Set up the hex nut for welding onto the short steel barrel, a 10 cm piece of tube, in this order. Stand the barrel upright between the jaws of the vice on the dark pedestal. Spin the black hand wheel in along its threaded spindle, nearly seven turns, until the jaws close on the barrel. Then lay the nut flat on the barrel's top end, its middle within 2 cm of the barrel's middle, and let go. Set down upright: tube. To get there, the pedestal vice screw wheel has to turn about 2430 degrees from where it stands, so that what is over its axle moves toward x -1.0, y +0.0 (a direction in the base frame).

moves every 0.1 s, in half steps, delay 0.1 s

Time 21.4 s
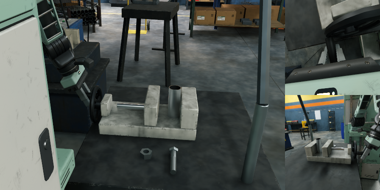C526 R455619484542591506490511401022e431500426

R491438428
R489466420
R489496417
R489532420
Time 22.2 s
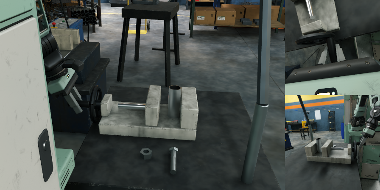C526 R453618458542591506490511401022e429491410

R502578520e475554577
R502556523e490544560
R502540515e496532543
R500528504e498520525
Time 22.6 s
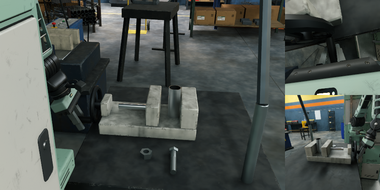C526 R453633462542591506490511401022e423501425

hold
hold
hold
R500520500
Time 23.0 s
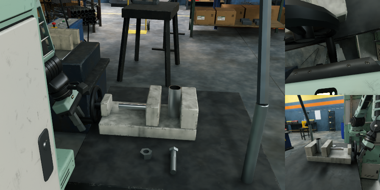C526 R453635464541591506490511401022e424503427

R501528513
R503532533
R507528549
R508508566
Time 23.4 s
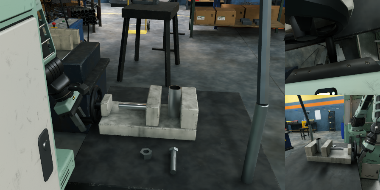C526 R454637467542591506490511401022e423506430

R509480572
R509446565
R505416548e547466471
R503398521e538452451
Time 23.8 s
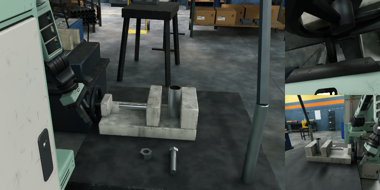C526 R455634481542591505490510401022e429508434

R498392492e526444433
R494402461e516444423
R493420441
R490446427
